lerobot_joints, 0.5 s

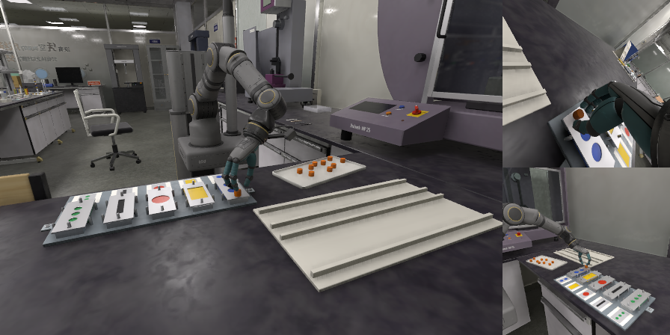R joints -10 41 -1 78 133 -61 -76, 594 -28 853, 4 -7 -100, 34 -94 8, 25, tips 12 21 104, 18 58 106, 3 59 105. Torso joints 459. Base. Camera 1146 -219 1112, -87 34 -35, 37 93 -1
{"j1.pos": -10.1, "j2.pos": 41.1, "j3.pos": -1.2, "j4.pos": 78.2, "j5.pos": 133.1, "j6.pos": -60.6, "j7.pos": -76.5, "grip.pos": 30, "thumb_x.pos": 12.1, "thumb_y.pos": 21.3, "thumb_z.pos": 104.1, "index_x.pos": 17.6, "index_y.pos": 58.2, "index_z.pos": 105.5, "middle_x.pos": 3.4, "middle_y.pos": 58.6, "middle_z.pos": 105.0, "t1.pos": 459.3, "forward.pos": 0.0, "left.pos": 0.0, "turn_left.pos": 0.0}

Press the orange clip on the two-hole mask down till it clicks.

{"j1.pos": -10.9, "j2.pos": 42.8, "j3.pos": -0.7, "j4.pos": 77.9, "j5.pos": 133.0, "j6.pos": -61.1, "j7.pos": -75.4, "grip.pos": 31, "thumb_x.pos": 12.2, "thumb_y.pos": 21.0, "thumb_z.pos": 104.1, "index_x.pos": 17.7, "index_y.pos": 58.1, "index_z.pos": 105.6, "middle_x.pos": 3.4, "middle_y.pos": 59.3, "middle_z.pos": 105.0, "t1.pos": 459.3, "forward.pos": 0.0, "left.pos": -0.1, "turn_left.pos": 0.0}
